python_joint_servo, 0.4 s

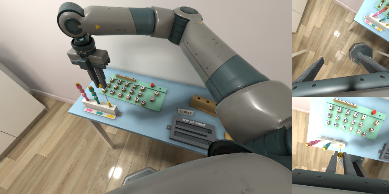R joints 91 12 -82 101 -87 98 -58, 540 35 251, 0 0 -100, -54 -84 0, 20. L joints 116 77 -86 118 -70 113 -135, 424 458 389, 0 0 -100, 0 -100 0, 128. Torso joints 842. Base. Camera 125 -23 651, 56 -21 -80, -35 -94 0
right.servo_j([1.593, 0.217, -1.429, 1.761, -1.524, 1.710, -1.018])
right.gripper.move(0.020)
left.servo_j([2.032, 1.348, -1.498, 2.060, -1.217, 1.975, -2.352])
left.gripper.move(0.128)
torso.move(0.842)
base.move(0.000, 0.000, 0.000)

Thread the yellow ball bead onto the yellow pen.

right.servo_j([1.549, 0.219, -1.460, 1.770, -1.574, 1.679, -1.017])
right.gripper.move(0.015)
